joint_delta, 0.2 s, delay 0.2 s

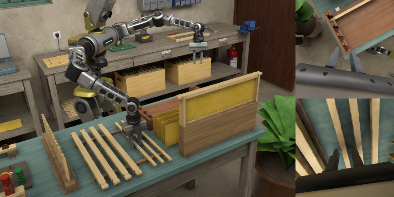R joints 88 61 -123 79 -84 56 -123, 443 -426 27, 0 0 -100, 64 77 0, 32. L joints 108 28 -126 52 -44 72 112, 602 222 240, 6 -29 -96, -98 -17 0, 30. Torso joints 456. Base. Camera 965 -1463 801, -36 83 -42, 93 37 -6

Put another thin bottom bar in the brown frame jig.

R496498500498500495500500
